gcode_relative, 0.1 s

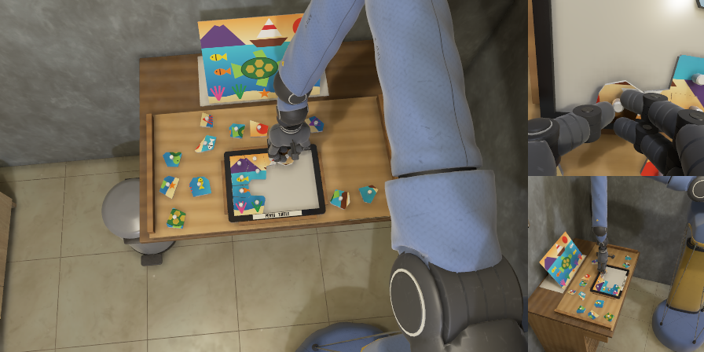R 178 -748 67, 0 0 -100, 100 -4 0, 1, tips 0 -13 177, 15 14 179, -15 9 177. Base. Camera 322 -210 1348, -5 -35 -94, -99 14 0

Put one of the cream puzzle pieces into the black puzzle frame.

G91 G1 X0.5 Y-0.4 Z-1.2 A0.0 B-0.2 C-0.2 S0.0
